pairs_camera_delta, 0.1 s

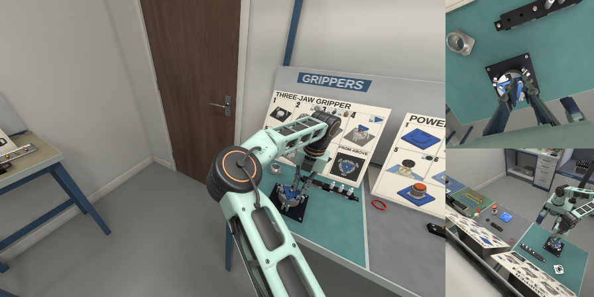R 302 153 670, 2 80 59, 82 33 -47, 15. Base. Camera 605, 0 -81 -59

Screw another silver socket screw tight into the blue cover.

rotation rx=-0.5 ry=-21.0 rz=-15.3 | base forward=+0 left=+0 turn_left=+0.0
